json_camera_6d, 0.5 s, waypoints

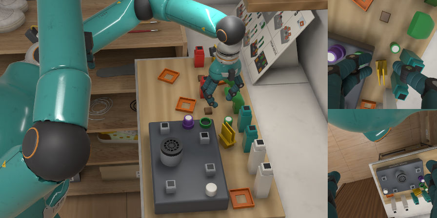R -179 -50 940, 0 71 71, 14 -70 70, 126, tips 0 -75 146, 12 74 147, -12 74 147. L 162 -30 1285, -1 70 72, 94 -24 24, 31, tips 0 25 145, 12 -24 147, -12 -23 147. Base. Camera 1030, 0 -71 -71
{"right": {"position": [-0.179, -0.050, 0.940], "rotation": [-0.990, -0.098, 0.103, 0.142, -0.702, 0.698], "gripper": 0.126, "thumb": [0.000, -0.075, 0.146], "index": [0.012, 0.074, 0.147], "middle": [-0.012, 0.074, 0.147]}, "left": {"position": [0.162, -0.030, 1.285], "rotation": [-0.338, -0.677, 0.654, 0.941, -0.238, 0.241], "gripper": 0.031, "thumb": [0.000, 0.025, 0.145], "index": [0.012, -0.024, 0.147], "middle": [-0.012, -0.023, 0.147]}, "base": [0.000, 0.000, 0.000]}

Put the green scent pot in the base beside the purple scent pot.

{"right": {"position": [-0.179, -0.050, 0.939], "rotation": [-0.990, -0.098, 0.103, 0.142, -0.702, 0.698], "gripper": 0.126, "thumb": [0.000, -0.075, 0.146], "index": [0.012, 0.074, 0.147], "middle": [-0.012, 0.074, 0.147]}, "left": {"position": [0.198, -0.014, 1.323], "rotation": [-0.550, -0.591, 0.590, 0.835, -0.393, 0.385], "gripper": 0.031, "thumb": [0.000, 0.025, 0.145], "index": [0.012, -0.023, 0.147], "middle": [-0.012, -0.023, 0.146]}, "base": [0.000, 0.000, 0.000]}
